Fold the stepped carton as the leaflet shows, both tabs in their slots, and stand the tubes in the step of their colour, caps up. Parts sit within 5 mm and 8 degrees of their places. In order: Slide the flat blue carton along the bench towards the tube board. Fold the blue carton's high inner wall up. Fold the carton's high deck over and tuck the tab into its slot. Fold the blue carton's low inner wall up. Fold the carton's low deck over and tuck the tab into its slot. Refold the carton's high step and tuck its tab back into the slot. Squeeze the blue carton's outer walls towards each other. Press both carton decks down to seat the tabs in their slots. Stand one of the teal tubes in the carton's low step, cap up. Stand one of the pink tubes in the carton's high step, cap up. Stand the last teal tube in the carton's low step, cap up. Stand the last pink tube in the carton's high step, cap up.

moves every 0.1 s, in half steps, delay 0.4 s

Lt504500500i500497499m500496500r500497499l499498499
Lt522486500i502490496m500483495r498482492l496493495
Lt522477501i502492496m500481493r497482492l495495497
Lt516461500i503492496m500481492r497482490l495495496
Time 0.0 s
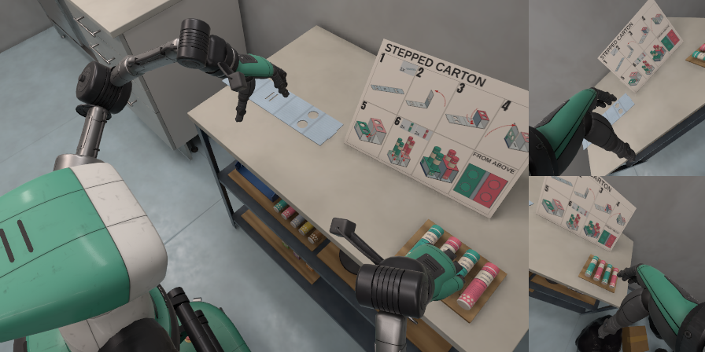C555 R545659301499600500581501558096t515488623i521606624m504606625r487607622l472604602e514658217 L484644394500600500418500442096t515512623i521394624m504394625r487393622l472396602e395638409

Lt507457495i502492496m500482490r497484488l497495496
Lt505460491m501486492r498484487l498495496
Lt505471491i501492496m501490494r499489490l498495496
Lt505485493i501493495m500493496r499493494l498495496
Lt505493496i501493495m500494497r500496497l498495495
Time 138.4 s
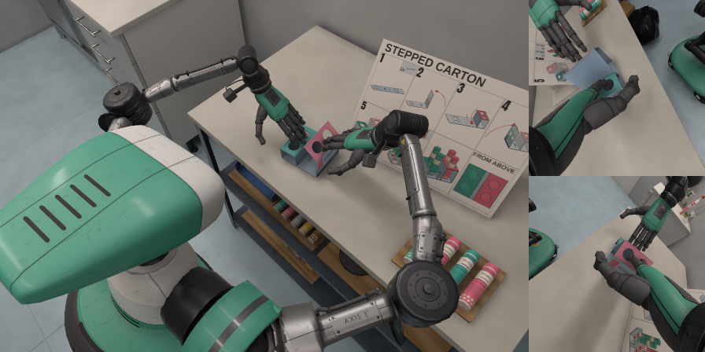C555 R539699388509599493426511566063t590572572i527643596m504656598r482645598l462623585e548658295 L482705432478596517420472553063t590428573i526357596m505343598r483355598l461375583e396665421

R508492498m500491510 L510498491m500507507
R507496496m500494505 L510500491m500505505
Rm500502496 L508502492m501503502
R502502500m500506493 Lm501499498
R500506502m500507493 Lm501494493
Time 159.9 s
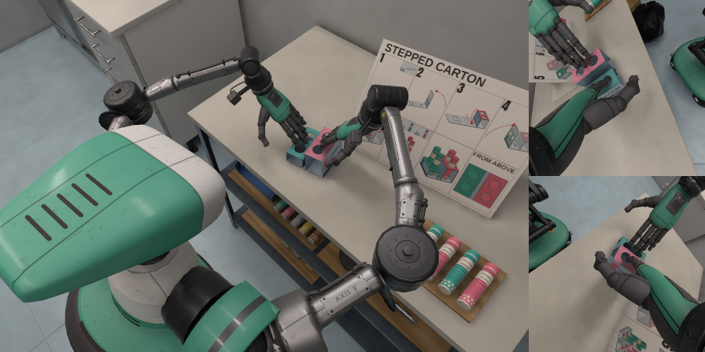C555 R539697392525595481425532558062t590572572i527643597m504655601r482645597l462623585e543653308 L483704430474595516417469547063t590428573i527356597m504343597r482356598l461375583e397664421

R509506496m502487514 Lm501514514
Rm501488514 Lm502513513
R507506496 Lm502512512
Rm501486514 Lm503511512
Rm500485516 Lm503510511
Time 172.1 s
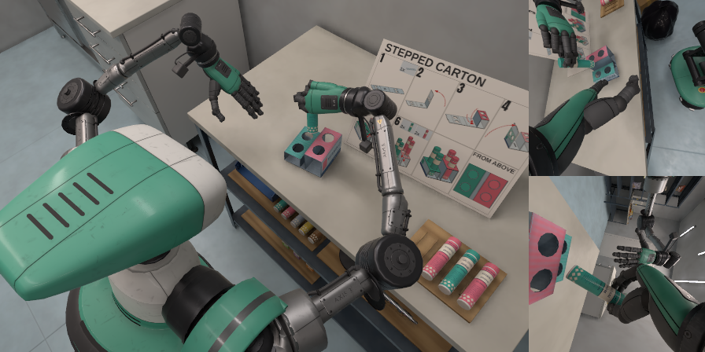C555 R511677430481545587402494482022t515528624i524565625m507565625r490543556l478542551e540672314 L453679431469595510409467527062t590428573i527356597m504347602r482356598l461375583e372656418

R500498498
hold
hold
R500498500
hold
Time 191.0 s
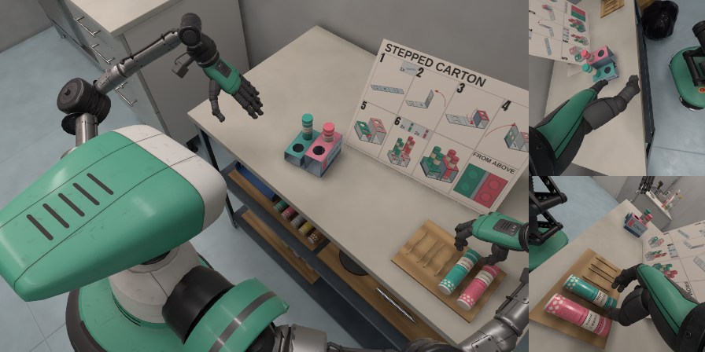C555 R594705332497600498432499574035t515522624i523571625m506572625r490540566l478539560e550668268 L453679431469595510409467527062t590428573i527356597m504347602r482356598l461375583e372656418

R500516500
R500508500
R500504500
hold
hold
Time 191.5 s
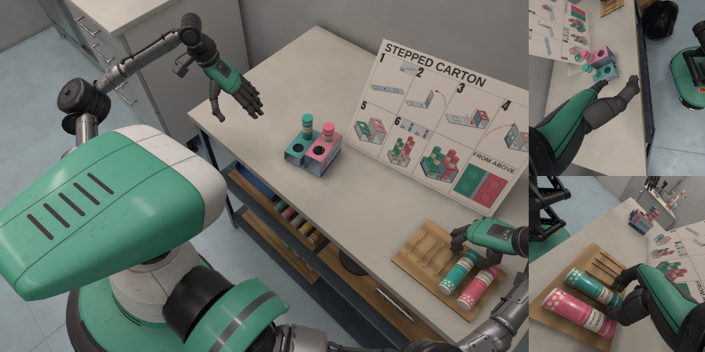C555 R594712332498600498431500572035t515521624i523571625m506572625r490540566l478539560e550671268 L453679431469595510409467527062t590428573i527356597m504347602r482356598l461375583e372656418

hold
hold
R501498498t500502500i500498500m500497500
Rt500504500i500495500m500495500
R503500497m500495500
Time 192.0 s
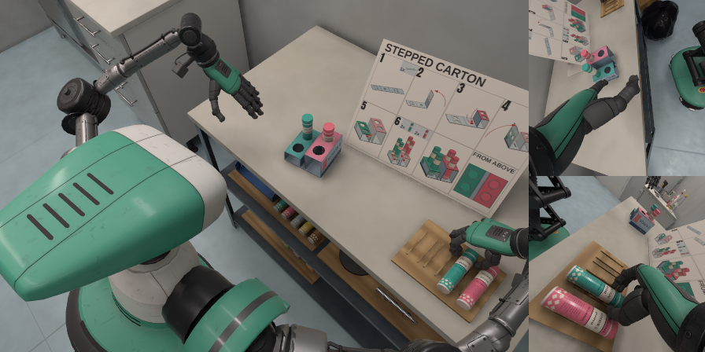C555 R594714332498600498431500572035t515522624i523571625m506572625r490540566l478539560e550671268 L453679431469595510409467527062t590428573i527356597m504347602r482356598l461375583e372656418

R503500497t500503500i500495500m500495500
Rt500503500i501500500m500495500
Rt500504499i500497499m500497499
Rt501517495i499492497m500493496r500500498l501501498
Rt502528490i498486496m499488494r500500497
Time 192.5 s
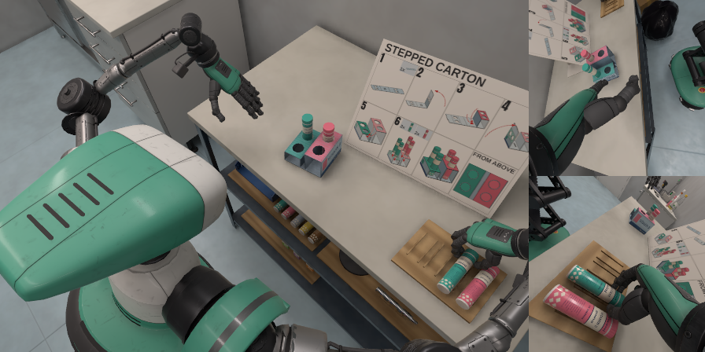C555 R595714332498600498431500572027t515525624i523568625m506568625r490540566l478539560e550671268 L453679431469595510409467527062t590428573i527356597m504347602r482356598l461375583e372656418

Rt503530489i498485496m499486494r500500497l501500497
Rt503530489i498484495m499485494r500500497l500500497
R500490498r500500497
R498478500r500500497l500500498
R490454509506496499500r500500497l501501498
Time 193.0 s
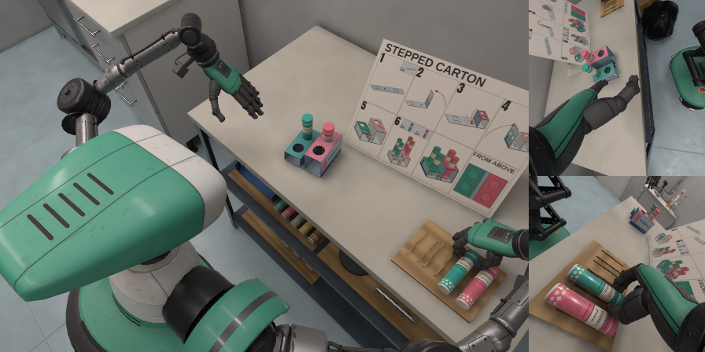C555 R595714332498600498431500572023t515527624i524566625m506565625r490540564l479540558e550671269 L453679431469595510409467527062t590428573i527356597m504347602r482356598l461375583e372656418

R478432522513490495500
R461418536527480492500r500501497l500501498e498480476
R444416550537472489500
R430420562542468488500
R422428570544468487500r500501499l500501499
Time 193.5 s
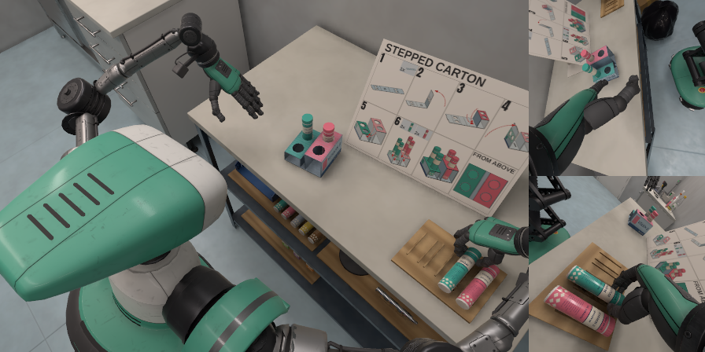C555 R595710332498600499430499571023t515527624i524565625m506565625r490540560l479540554e550670268 L453679431469595510409467527062t590428573i527356597m504347602r482356598l461375583e372656418

R417436573542468488500
R413444576542468488500
R412450579541470490500r499501499l500500499
R410456579541472490500
R406462580541470490500
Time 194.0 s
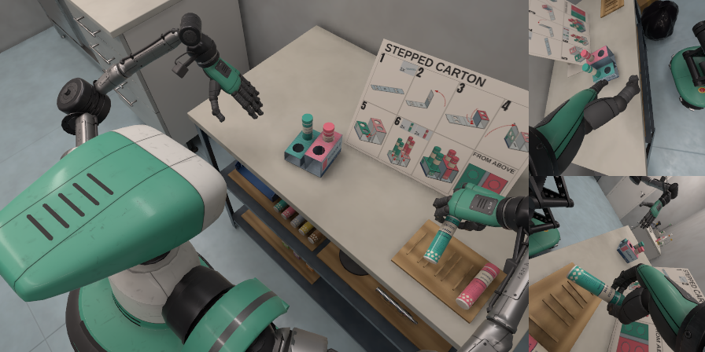C555 R581690346504596529415488552023t515527624i524565625m506565625r490541557l478541552e550667262 L453679431469595510409467527062t590428573i527356597m504347602r482356598l461375583e372656418

R405470578538470489500
R404474578538470489500
R404480578540472488500
R402484579543470490500
R402490579543470490500
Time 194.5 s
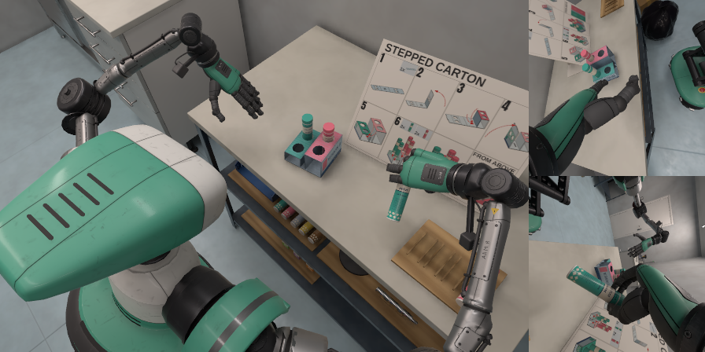C555 R558677367501579561404483523023t515527624i524565625m506565625r490542556l478542551e550670264 L453679431469595510409467527062t590428573i527356597m504347602r482356598l461375583e372656418

R403496575544468487500
R405502574542470488500
R410508581531478491500
R417516592518488496500e483514584
R425526598
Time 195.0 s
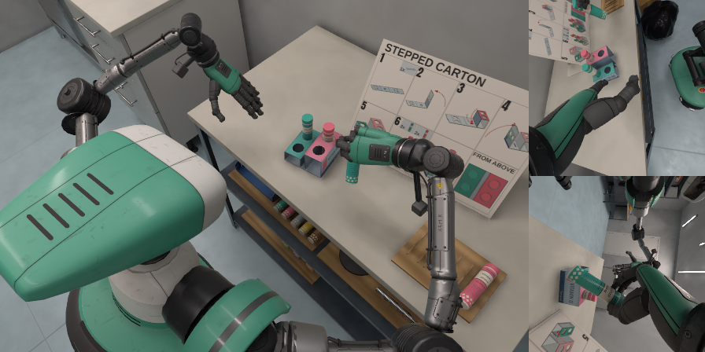C555 R532671388488553584401490492023t515527624i524565625m506565625r490542556l478542551e550676276 L453679431469595510409467527062t590428573i527356597m504347602r482356598l461375583e372656418

R431534599502498500500
R447540578
R467538551
R487526524
R497510507
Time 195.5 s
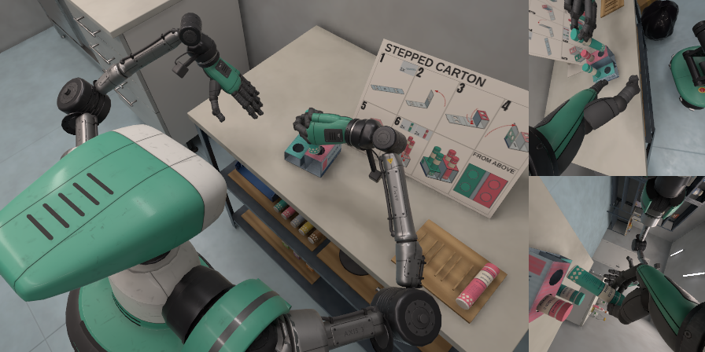C555 R509674409476534591403500474023t515527624i524565625m506565625r490542556l478542551e545682296 L453679431469595510409467527062t590428573i527356597m504347602r482356598l461375583e372656418

hold
R500500498
hold
R500500498
R499502494498500499500
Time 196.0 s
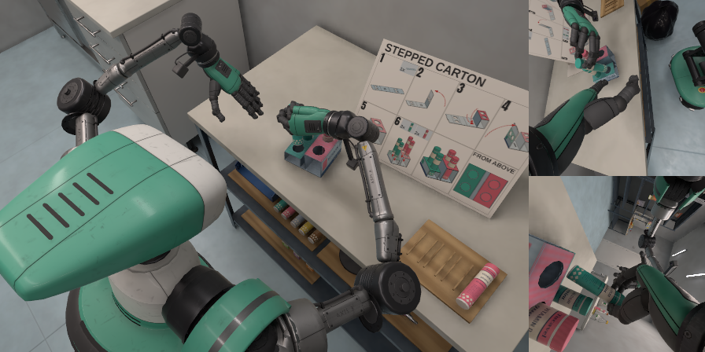C555 R501681421476534591403500474023t515527624i524565625m506565625r490542556l478542551e541684306 L453679431469595510409467527062t590428573i527356597m504347602r482356598l461375583e372656418

R498506490497498497500
R498508492497498497500
R499510496
R498510500
R500510500
R500510500
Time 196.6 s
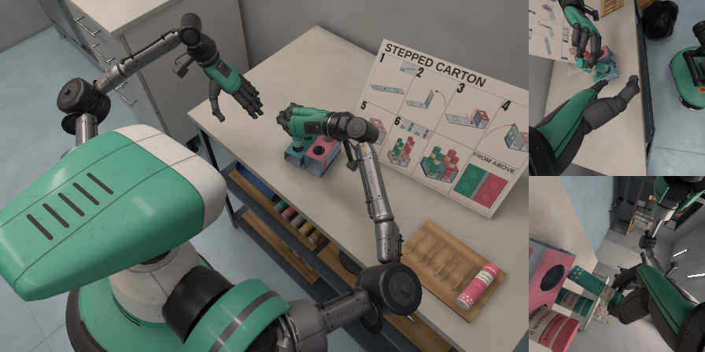C555 R501682420476535590404501474023t515527624i524565625m506565625r490542556l478542551e541684305 L453679431469595510409467527062t590428573i527356597m504347602r482356598l461375583e372656418

R500510500
R500510500
R500510498502500501500
R501510496506500501500
R502508491509500502500
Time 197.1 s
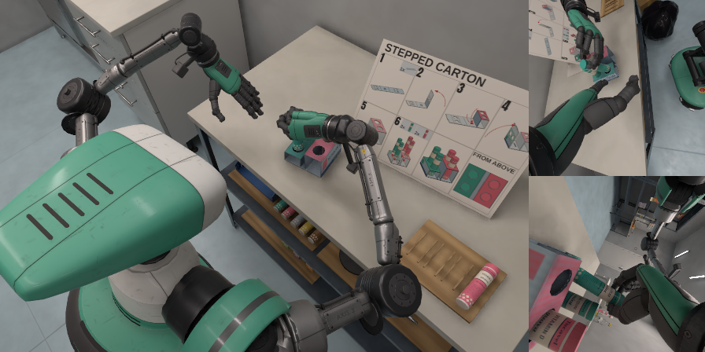C555 R500685420476536590404502473023t515527624i524565625m506565625r490542556l478542551e541685305 L453679431469595510409467527062t590428573i527356597m504347602r482356598l461375583e372656418

hold
R501502496504500501500
R500500500502500500500
hold
hold
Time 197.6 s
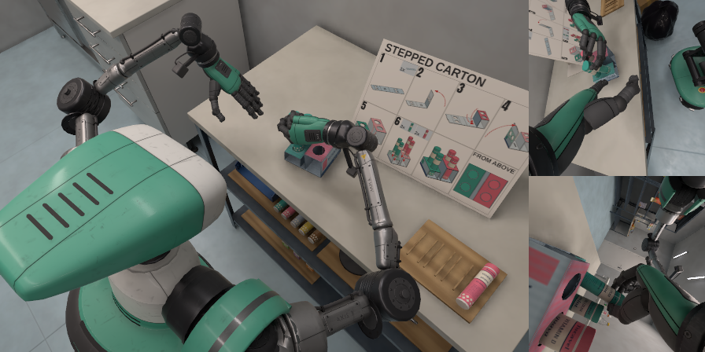C555 R501687419475533591404502473023t515527624i524565625m506565625r490542556l478542551e541688303 L453679431469595510409467527062t590428573i527356597m504347602r482356598l461375583e372656418

R503508487513500503500
R504518474526498506500
R508530471530498507500
R505532478529500508500
R503532485520500506500
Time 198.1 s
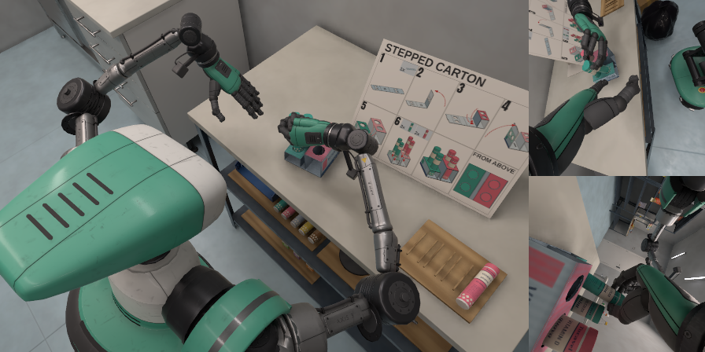C555 R501688419475531592404502473023t515527624i524565625m506565625r490542556l478542551e541689302 L453679431469595510409467527062t590428573i527356597m504347602r482356598l461375583e372656418

R500526492511500504500t504531488i497484495m500486495r500501500
R499512496
R498504499502500500500
hold
hold
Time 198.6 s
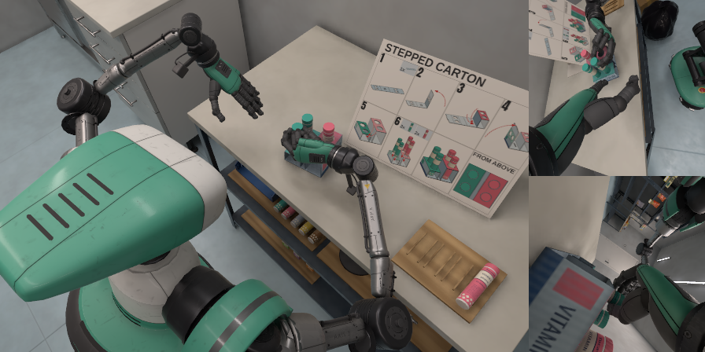C555 R502694414474509596404502473023t515527624i524565625m506565625r490542556l478542551e537701294 L453679431469595510409467527062t590428573i527356597m504347602r482356598l461375583e372656418

Rt503523492i499488496m499489496
Rt501508498i500496499m500496499
Rt500499500i500501500m500501500
Rt500499500i500501500
Rt500499500i500502500m500502500
Rt500499500i500502500m500502500
Rt501496500i500505500m500506500r500499501l500499501
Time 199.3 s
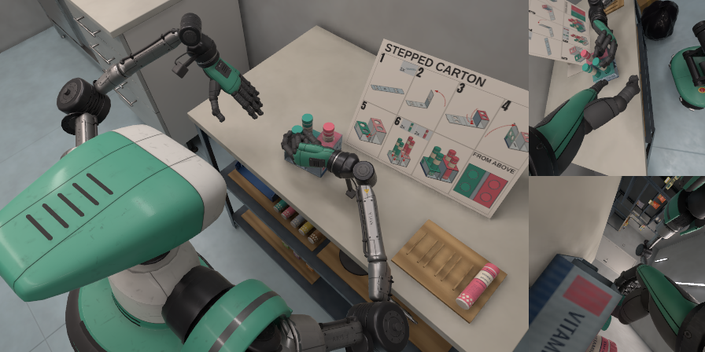C555 R502695413473507596404502473023t515527624i523566625m506565626r490543556l478542551e537702293 L453679431469595510409467527062t590428573i527356597m504347602r482356598l461375583e372656418

Rm500504500r500500503
Rt500498500i501502500r500499504l501498505
Rr500497505l501499504
R501498498r500498506l501498504
R504490489l501499503
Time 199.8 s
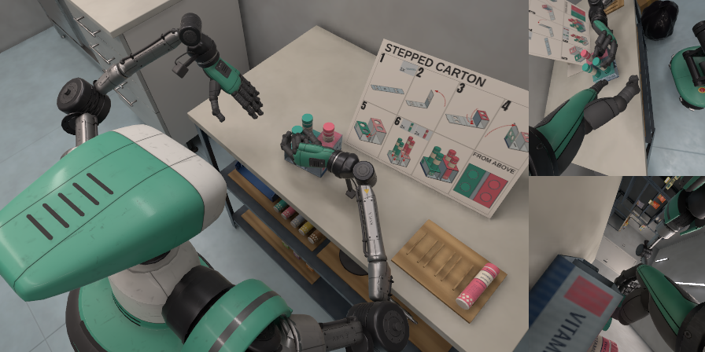C555 R502695414473507596404502473031t515524624i523570625m506569626r490543556l478541551e537702293 L453679431469595510409467527062t590428573i527356597m504347602r482356598l461375583e372656418

R509480475r500501503
R521468460r500500502l500500502
R538460446497502503500
R556460433481510507500l500500501
R568468424464520513500
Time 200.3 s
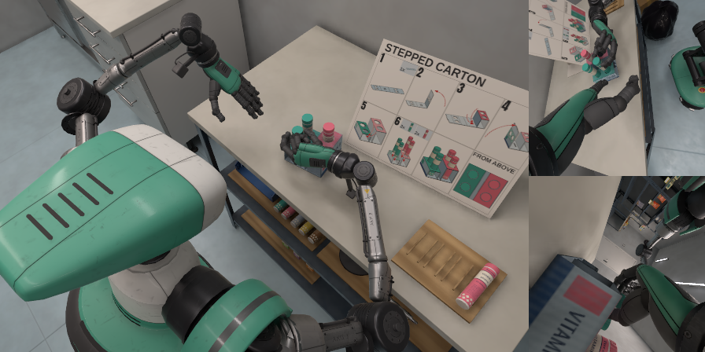C555 R502695413473507596404502473035t515522624i524572625m506572626r490540564l479539557e537702292 L453679431469595510409467527062t590428573i527356597m504347602r482356598l461375583e372656418

R579476417454526515500
R588484413454526515500
R594492412458526514500
R595498414460524514500
R595502416460522514500
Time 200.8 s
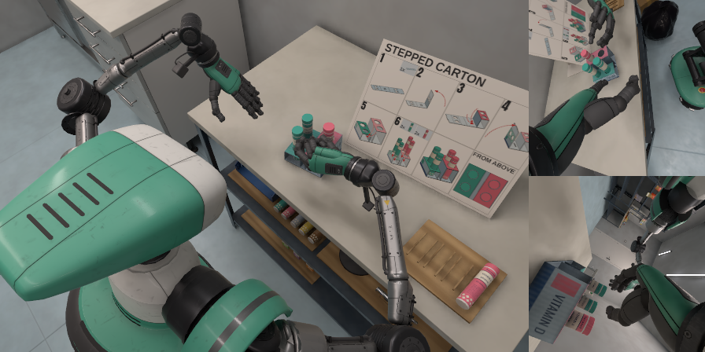C555 R514687399480518596402495480035t515522624i524572625m506572626r490540566l478538559e543695278 L453679431469595510409467527062t590428573i527356597m504347602r482356598l461375583e372656418

R597502415462522511500
R597506415463522511500
R597508417463520511500
R598512419464520513500
R598514419464522513500
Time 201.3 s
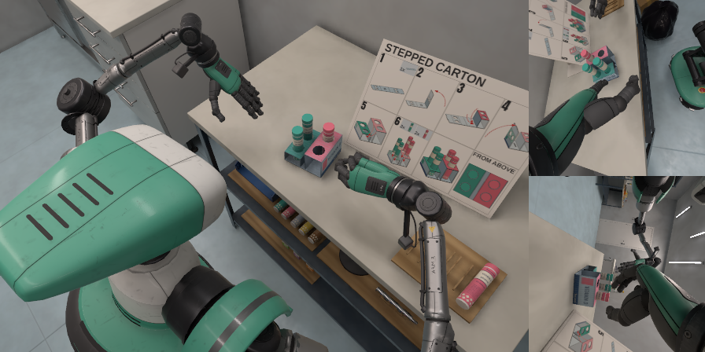C555 R538686377496551586402481507035t515522624i524572625m506572626r490540566l478538559e546680257 L453679431469595510409467527062t590428573i527356597m504347602r482356598l461375583e372656418

R598516419462522511500
R598518419462522511500
R598522421460524512500
R599526423456526515500
R596528428454526515500
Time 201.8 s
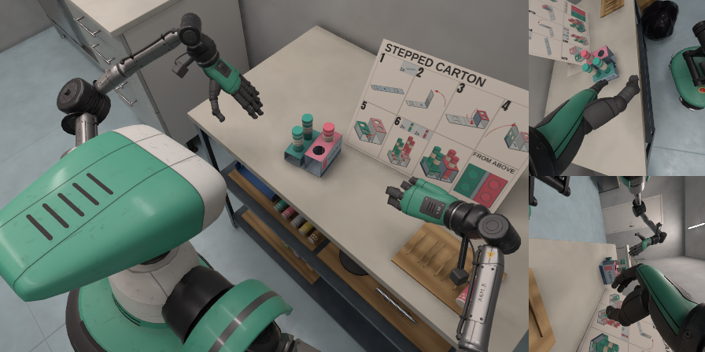C555 R564689355504576565408477531035t515522624i524572625m506572626r490540566l478538559e545672249 L453679431469595510409467527062t590428573i527356597m504347602r482356598l461375583e372656418

R591532435452526514500
R578534447450528514500
R564534456452526514500
R543532471462520511500
R525528484475512506500
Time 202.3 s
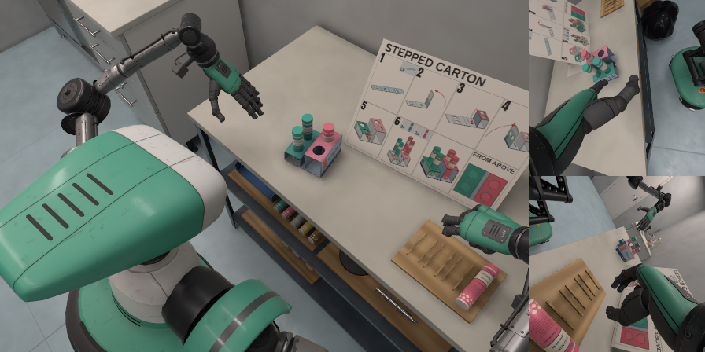C555 R589696334504594534420483557035t515522624i524572625m506572626r490540566l478538559e547671255 L453679431469595510409467527062t590428573i527356597m504347602r482356598l461375583e372656418

R511518495486506501500
hold
hold
R500500500
hold
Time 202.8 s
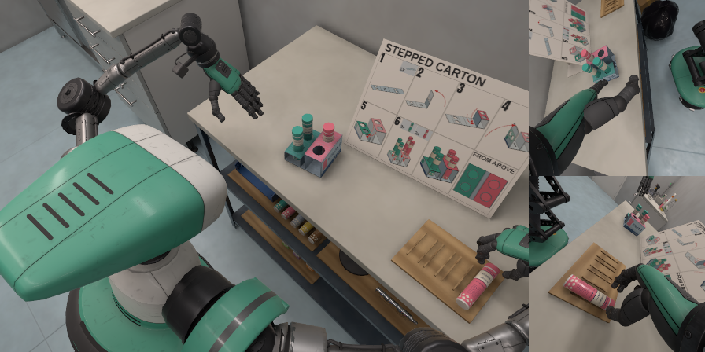C555 R603704323497600500433498574035t515522624i524572625m506572626r490540566l478538559e551668272 L453679431469595510409467527062t590428573i527356597m504347602r482356598l461375583e372656418

R500510500
R497524503502498500500
R497534503502496500500
R499534502
R498528500
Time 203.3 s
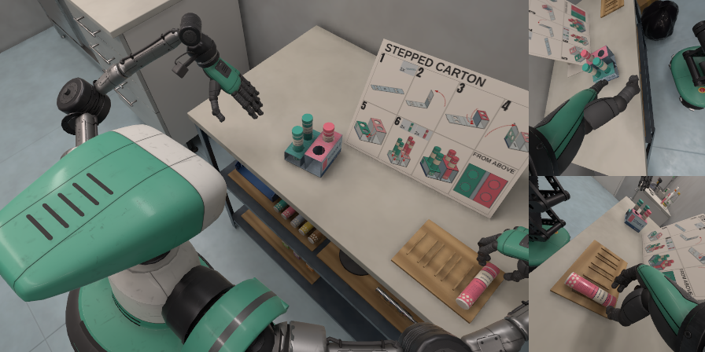C555 R604705323497600497434500575035t515522624i524572625m506572626r490540566l478538559e551668273 L453679431469595510409467527062t590428573i527356597m504347602r482356598l461375583e372656418

R498520500
R500512500
R500506500
hold
hold
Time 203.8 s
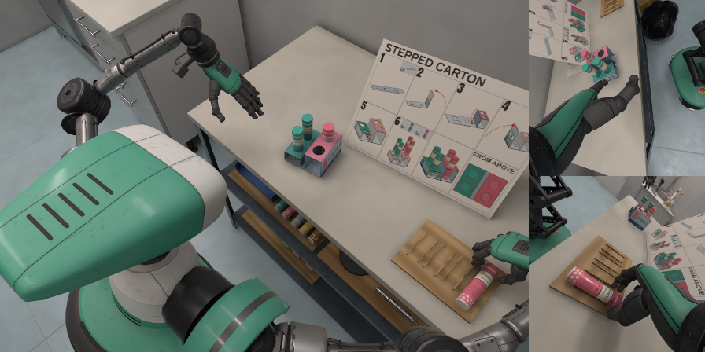C555 R603712323497600498433500574035t515522624i524572625m506572626r490540566l478538559e550671272 L453679431469595510409467527062t590428573i527356597m504347602r482356598l461375583e372656418

hold
Rt500504501i500495500m500494500
hold
Rt500505500i500494500m500494499
Rt500506500i500494500m500499500
Rt500502499i500499499m500498499
